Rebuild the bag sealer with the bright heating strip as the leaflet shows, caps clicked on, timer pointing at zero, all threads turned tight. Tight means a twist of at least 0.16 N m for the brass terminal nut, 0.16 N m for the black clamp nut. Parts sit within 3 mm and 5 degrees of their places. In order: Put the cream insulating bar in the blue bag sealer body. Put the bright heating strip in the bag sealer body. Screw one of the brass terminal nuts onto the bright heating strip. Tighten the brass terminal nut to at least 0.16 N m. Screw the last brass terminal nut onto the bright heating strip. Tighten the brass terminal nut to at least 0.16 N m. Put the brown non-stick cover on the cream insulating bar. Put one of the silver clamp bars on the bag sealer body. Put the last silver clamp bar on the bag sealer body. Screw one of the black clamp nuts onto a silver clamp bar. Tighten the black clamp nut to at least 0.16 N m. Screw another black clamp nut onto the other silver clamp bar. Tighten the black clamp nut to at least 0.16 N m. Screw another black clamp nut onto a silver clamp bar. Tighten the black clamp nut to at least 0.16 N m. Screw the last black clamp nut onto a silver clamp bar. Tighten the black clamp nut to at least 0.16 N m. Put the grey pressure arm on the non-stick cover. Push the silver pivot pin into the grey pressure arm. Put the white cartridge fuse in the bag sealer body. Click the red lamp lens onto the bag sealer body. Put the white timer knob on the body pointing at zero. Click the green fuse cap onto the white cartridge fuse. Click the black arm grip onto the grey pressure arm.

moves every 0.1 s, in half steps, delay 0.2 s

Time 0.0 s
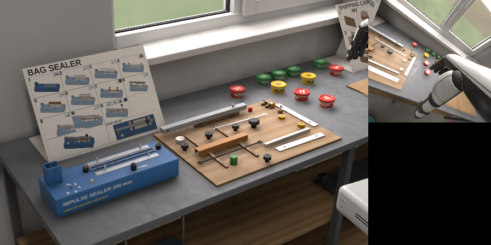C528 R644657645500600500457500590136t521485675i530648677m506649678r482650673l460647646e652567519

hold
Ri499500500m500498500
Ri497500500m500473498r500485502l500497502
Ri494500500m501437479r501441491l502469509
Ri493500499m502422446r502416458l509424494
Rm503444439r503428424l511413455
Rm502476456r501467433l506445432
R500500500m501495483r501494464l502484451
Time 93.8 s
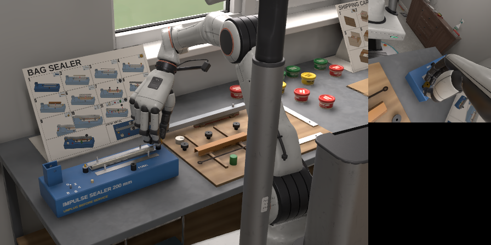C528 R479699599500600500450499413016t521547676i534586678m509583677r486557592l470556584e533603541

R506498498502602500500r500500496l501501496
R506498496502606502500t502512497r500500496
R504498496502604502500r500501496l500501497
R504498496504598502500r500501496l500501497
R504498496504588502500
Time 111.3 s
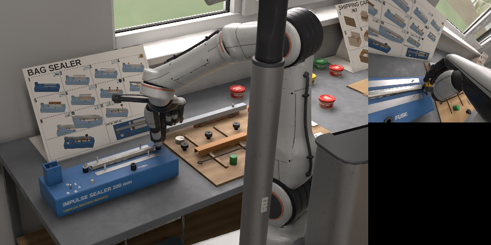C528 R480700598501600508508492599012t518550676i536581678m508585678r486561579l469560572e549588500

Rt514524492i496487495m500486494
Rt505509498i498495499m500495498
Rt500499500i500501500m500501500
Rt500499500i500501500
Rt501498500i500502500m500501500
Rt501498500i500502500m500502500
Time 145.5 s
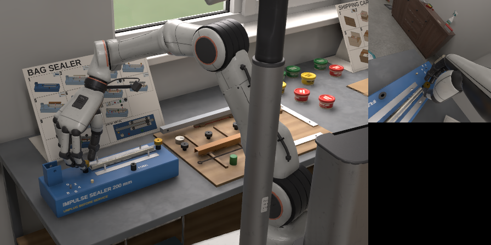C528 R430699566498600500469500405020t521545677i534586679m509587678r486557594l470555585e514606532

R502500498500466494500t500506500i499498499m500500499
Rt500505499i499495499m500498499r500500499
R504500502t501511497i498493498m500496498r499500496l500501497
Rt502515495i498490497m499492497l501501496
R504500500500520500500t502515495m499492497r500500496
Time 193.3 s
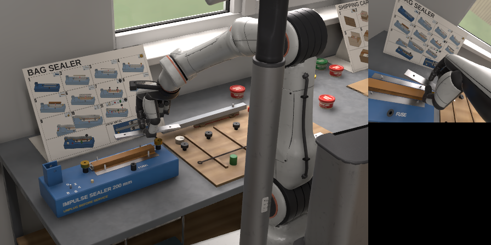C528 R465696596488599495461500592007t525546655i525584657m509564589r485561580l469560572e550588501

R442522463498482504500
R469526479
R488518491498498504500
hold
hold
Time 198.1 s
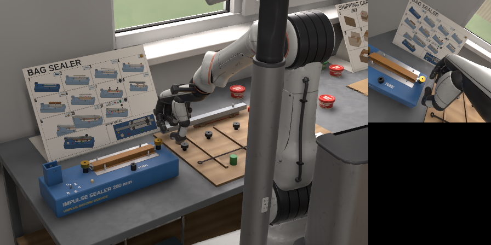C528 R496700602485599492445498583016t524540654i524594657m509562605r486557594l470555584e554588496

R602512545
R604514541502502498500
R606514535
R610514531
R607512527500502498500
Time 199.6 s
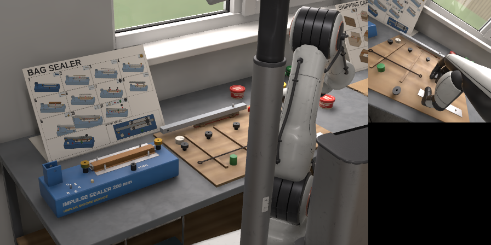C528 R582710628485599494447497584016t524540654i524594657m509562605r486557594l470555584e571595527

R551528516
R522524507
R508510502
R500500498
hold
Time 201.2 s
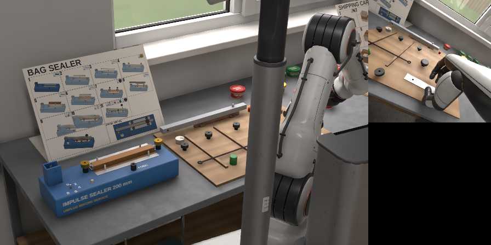C528 R592718631485599494447497585016t524540654i524594657m509562605r486557594l470555584e579601535

R500518498502500498500
R498518498
R498510498
R500502498500500500500
Rt500502501i500497500
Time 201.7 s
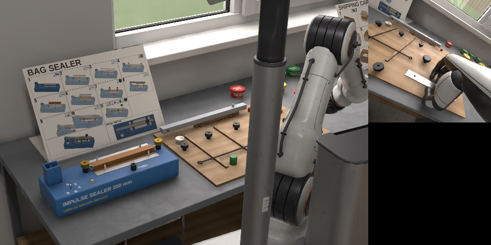C528 R592723631485599495447497585016t524540654i524594657m509562605r486557594l470555584e580602537

Rt500504500i500495500
hold
Rt500503500i501495500
Ri501495500
Rt500502501i501495500
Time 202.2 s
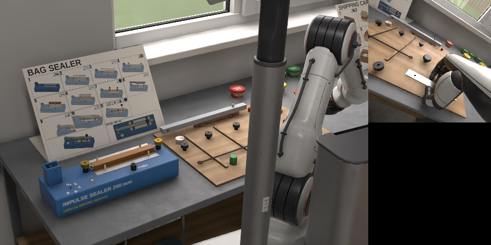C528 R592723631485599495447497585011t524544654i525590657m509562605r486557594l470555584e580602537

Rt500503500i500494499
Rt500499500i500499499
Rt500502499i500497498m500500499r500500499
Rm500500497r500501497l501501498
Rt500503499i500496499m500500496r500500496l501501497
R498492500t500503499m500500496r500500496l501501497
R498484500m500500496r500501496l500501497
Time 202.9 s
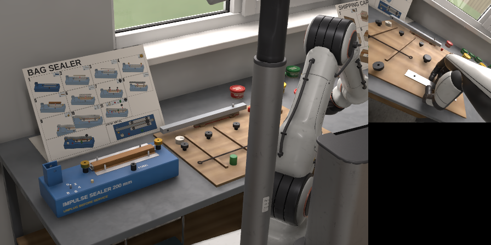C528 R592723631485599495447497585007t524545654i525585656m509562602r486557591l470556582e580602537

R500478498t501505498i501495498
R500474498m500501497r500501497l500500498
R500468500t501506498i501494498m500501497r500501497l500500497
R500464500t500505498i501495498m500500496r500501496l500501497
R498474498t500506498m500500496r500501496l501501497
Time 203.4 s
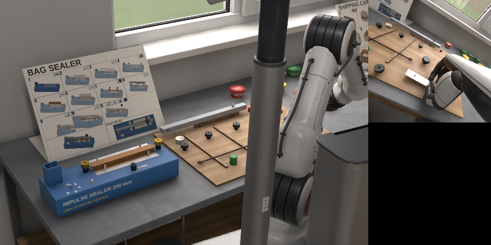C528 R592719631485599495447497585007t525545655i525584657m509562598r486558587l470557579e578600535

R498490498t500507497i501494497m500500496r499501496l501501497
Rt501508497i501493497m500500496r499501496l500501497
Rt501509496i501492496m500501497
R496496498t501510496i501491496m500501497r500502498l500501498
R480488491i502490495
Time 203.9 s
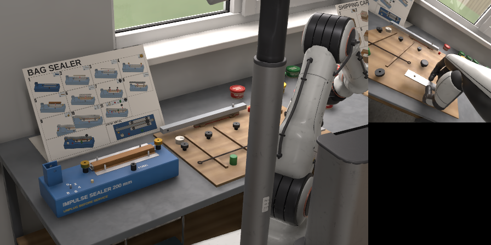C528 R592715631485599495447497585007t524545655i525584657m509563591r486560581l469559573e577599534

R457480480t501511496i502489495
R433470471502500498500
R414462464
R404458461500500498500
R404462463500500498500
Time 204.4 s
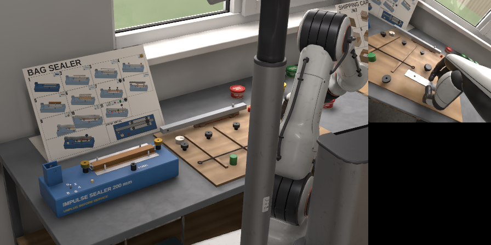C528 R581710627486599495447496585007t524545655i525584657m509563589r486561580l469559572e569594525

R398468467500500498500
R395476473
R393482477500500500500
R393486481500500498500
R391486483
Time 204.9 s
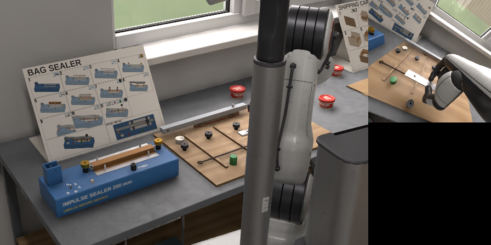C528 R551702618489599496448498585007t524545655i525584657m509563589r486561580l469559572e557589508

R389486483500500500500
R391486483
R391486479502500500500
R395488473
R396486467502500500500
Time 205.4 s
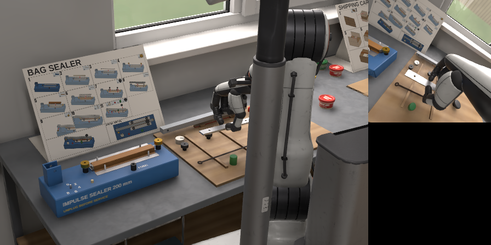C528 R524699614491599495448499586007t524545655i525584657m509563589r486561580l469559572e554588499

R400488459
R400490453
R403492447500500500500
R403494443
R409496438t501512494i502490495
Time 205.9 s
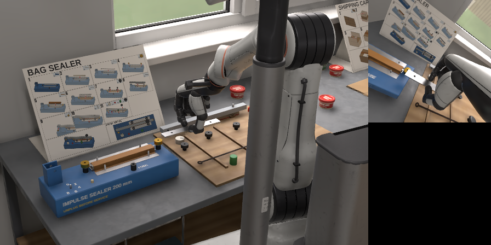C528 R494696602493600496449500586007t524545655i525584657m509563589r486561580l469559572e556588493

R411496434500500500500
R413496430
R414500430
R415510434498500500500
R419518444
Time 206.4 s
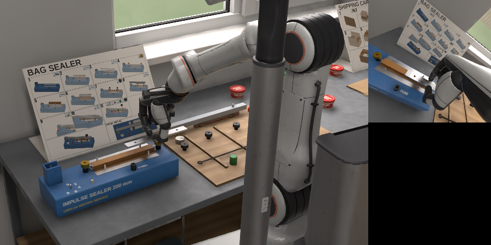C528 R469696584495600497449500586007t524545655i525584657m509563589r486561580l469559572e558588492

R442526463
R469530479
R490520492
R500508498
hold
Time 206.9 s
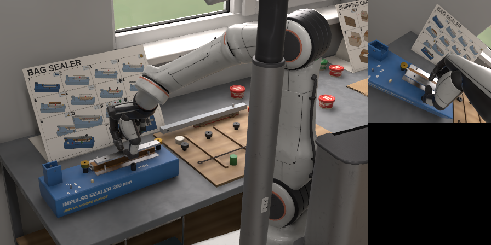C528 R456702576496600497449501586007t524545655i525584657m509563589r486561580l469559572e552588498

hold
hold
hold
R504498502
hold
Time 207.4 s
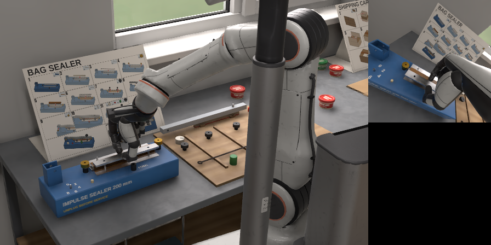C528 R456702576495600497449500586007t524545655i525584657m509563589r486561580l469559572e552588498

R504498502
hold
hold
hold
R502504500500498500500
R500510500
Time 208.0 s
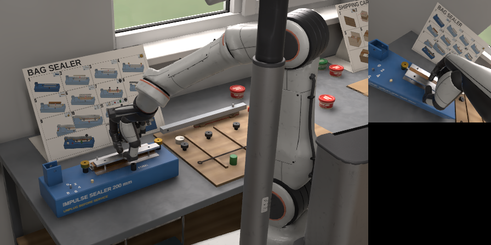C528 R456702576495600497449500586007t524545655i525584657m509563589r486561580l469559572e552588498

R502514498
R502510498
hold
R502500500
hold
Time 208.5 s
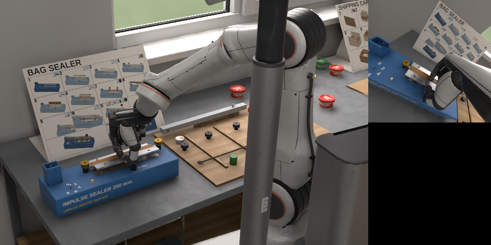C528 R456705576495600496448501586007t524545655i525584658m509563589r486561580l469559572e551588499

hold
Rt501509496i501492496
Rt500503499i500497499
Rt500499500i500501500
Rt500498500
Rt500497500i500503500
Rt500495500i499507500m500499505r500498503l501498503
Rt500495500i499508499m500498510r500496505l500499505
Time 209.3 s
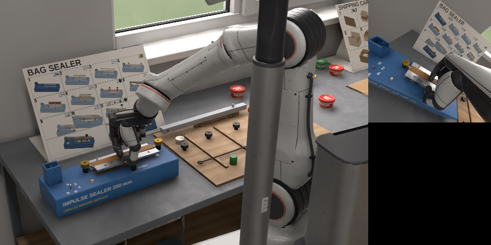C528 R456705576495600496448501586010t524544655i525585658m509563589r486561580l469559572e551588499

Rt500498500m500497511r500495507l501496505
Rm500500509r500498508l501498507
Rm500501506r500500506l500500505
Rm500501504r500501505l500500504
Rr500500503l501500503
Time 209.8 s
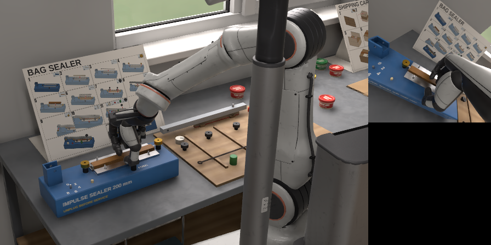C528 R456705576495600496448501586016t524540655i524593657m509561602r486556589l470555580e551588499

Rr500500503l501500502
Rm500500501l501500502
hold
R502496500
R504484502
R510472508
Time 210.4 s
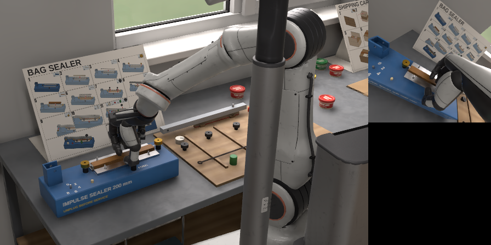C528 R456705576495600496448501586016t524540655i524594657m509561605r486557594l470556585e551588498

R523472519
R533480528
R533486528
R525490523
R515496513
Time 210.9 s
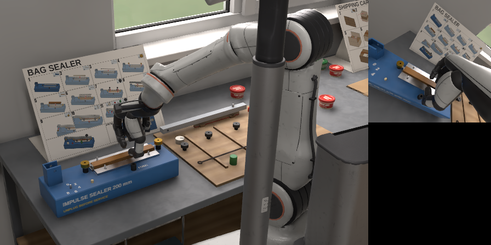C528 R462699581495600496448501585016t524540655i524594657m509561605r486557594l470556585e555588496

R506498504
hold
hold
hold
Rt501496505i500504506m499500506
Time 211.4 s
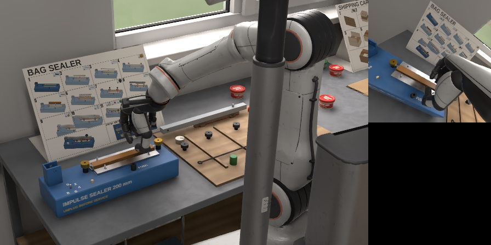C528 R464699582495600496448501585016t524540655i524594657m509561605r486557594l470556585e555588496

Rt500482517i497522519m498502527
Rt501461522i504541521m497531559
Rt501455515i507542513m499577564
Rt499465504i506528502m501574542
Rt497482498i507513498m502550512
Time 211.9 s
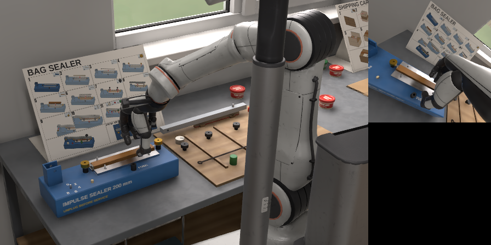C528 R464699582495600496448501585067t525512676i525627678m507575652r486557594l470556585e555588496

Rt497491498i504506498m502523500
Rt498496499
Ri501504499
hold
R504496502t500504501i501498500m500495500
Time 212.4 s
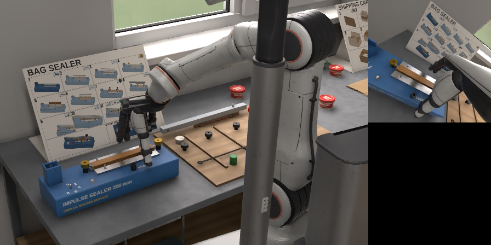C528 R464699582495600496448501585136t522484675i533644678m509648678r486557594l470556585e555588496

R512492509500498500500t500510502i500489501m500489500
R523488519500494500500t500512501i500487501m500488500
R531484529502490500500t500513500i500489500m500488500
R538480536502490500500t499510500i500490500m500488500
R546478540500488500500t499511500i500490500m500488500
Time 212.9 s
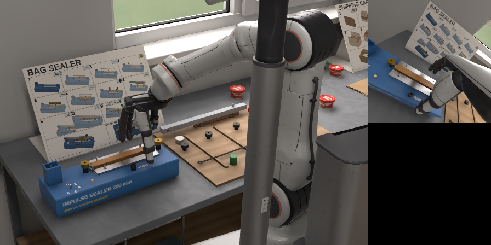C528 R467697585495600496445501584119t522496677i533635679m509637678r486557594l470556585e556588495

R550480544500486498500t500512500i500490500m500488500
R552486546502486498500t500511500i500490500m500488500
R552494548502488498500t500510500i500490500m500488500
R554502547502490498500t500510500i500490500m500488500
R554504547502488498500t500509500i500489500m500488500
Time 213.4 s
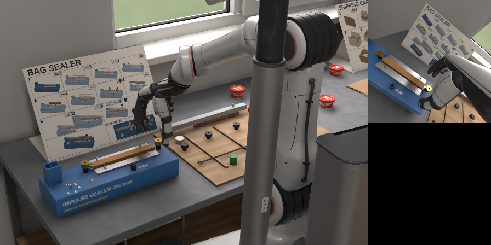C528 R479693596496600496436500576085t521513677i533619679m509618678r486557594l470556585e555588496

R554506545502486500500t500509500i500488500m500488500
R554506545502484500500t500509500i500487500m500488500
R554506547502484498500t500510500i500486500m500488500
R552504546500486498500t500510500i500493500m500495500
R552506546500486498500t500511500i500494500m500496500
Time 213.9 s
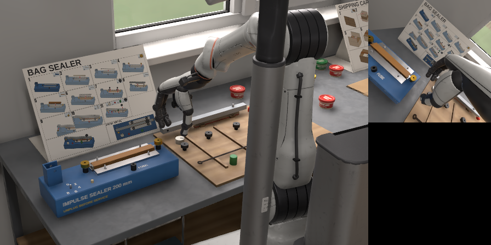C528 R494694609497600497426499567052t521527677i533601679m509599678r486557594l470556585e552588504

R552506546502486498500t500501499i500497499
R552506546502486498500t501505499i500494499m500495499r500500498l500500498
R552504546502488498500t500503500i500499500m500499500r499500500l500499500
R552504546502488498500t500505499i500498499m500499499l500500499
R552504546500486500500t500499500i500502500m500502500r500500501l500500501
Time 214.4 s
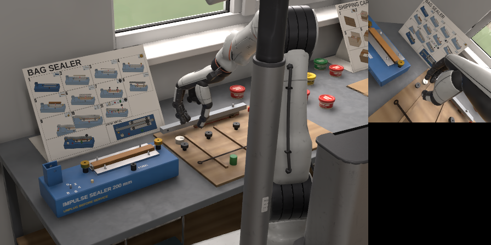C528 R509696623498600498417500555032t522538676i533591678m508591678r486557593l470556584e552590517

R552506546500486500500t500501500
R552506546502486500500
R552504546502486498500
R552504546502486498500
R552506546502486498500
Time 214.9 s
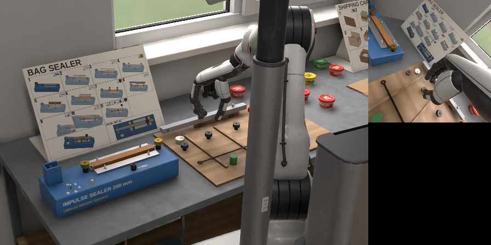C528 R523697636499600499410499544031t522540676i533592678m509593677r486557594l469556584e555595531

R550506546500486500500
R550504546500488500500
R552506546502486500500
R550512542502484500500
R544522536502488498500
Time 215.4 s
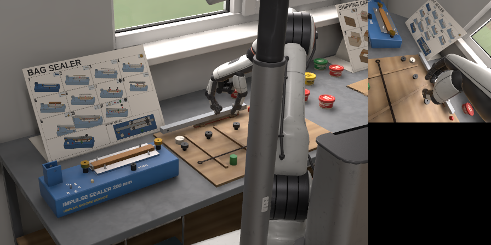C528 R536699648499600499405499532031t522540676i533592678m509593677r486557594l469556584e560604546

R527532523
R512534509
R504530502
R502520498
R500508498
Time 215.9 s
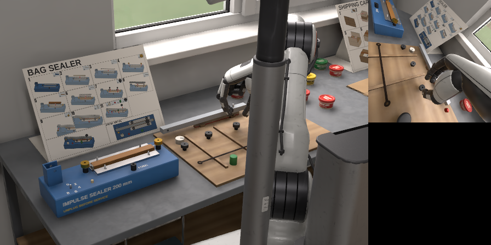C528 R544706655500600500403500525031t522540676i533592678m509593677r486557594l469556584e563611555

hold
hold
R500496498500498500500
hold
R500504498
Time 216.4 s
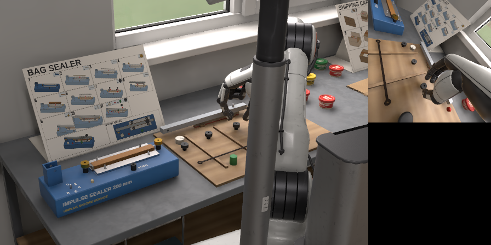C528 R544708655500600500403500525031t522540676i533592678m508593677r486557594l469556584e563611555

R498520498
R496530498
R498532498
R500524496
R500512496
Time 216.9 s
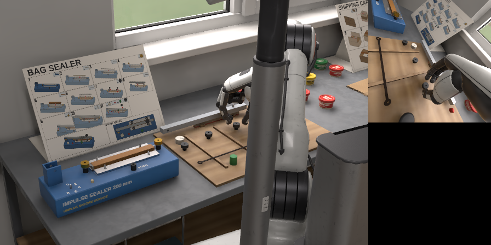C528 R544714655500600499403500525031t522540676i533592678m509593677r486557594l469556584e563612557

hold
hold
Rt500503500i500496500m500496500
Rt500504500
Ri500496500m500496500
Rt500503500i500496500m500496500
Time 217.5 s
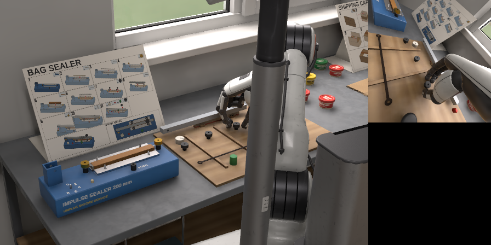C528 R544716655500600500403500525026t522543676i533590678m508590678r486557594l469556584e564613557

Rt499503500i500496500m500496500
Rt499503500i500495500m500496500
Rt500503500i500495500m500496500
Rt500499500i500495500m500496500
Rt500502500i500499500m501500500
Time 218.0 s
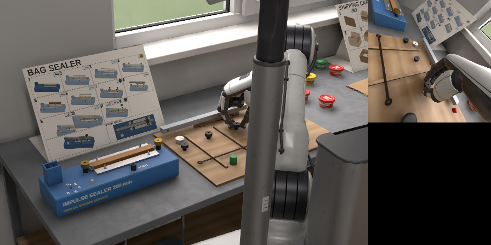C528 R544716655500600500403500525017t521546677i534583678m508584678r486557594l469556584e564613557

Rt501508498i499498499m500498499r500501498l501500498
Rt502515496i499496498m500497498r500500496l501501496
Rt502515495i499494497m499494497r500500496
R500490498t501514496i499492497m500493497r500500496l501501496
R500474498r500500496l501501497
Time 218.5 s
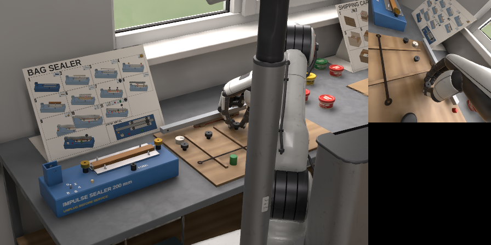C528 R544716655500600500403500525014t522548676i534583678m509584678r486557590l470556581e564613557

R500460498r500500496l501501497
R500458498r500501496l500501497
R500466498
R500480498r500501496l500501497
hold
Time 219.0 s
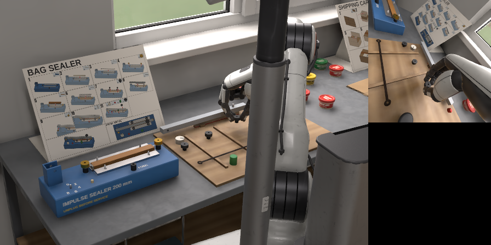C528 R544707655500600500403500525014t522549676i534583678m509584677r486558585l470558576e563610555

Rr499501497l500501497
hold
Rr499502498
hold
R498498498
R498498496r500502499
hold
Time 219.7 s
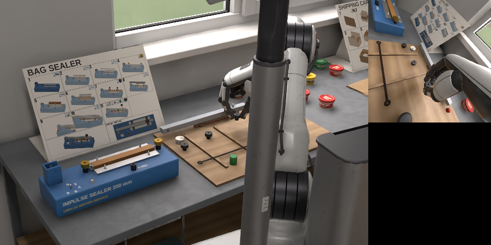C528 R544707655500600500403500525013t521549676i534583678m509583677r486560580l469559573e563610555

hold
R481492485500490500500
R460488470500480500500
R444484457500470500500
R440484451500464500500
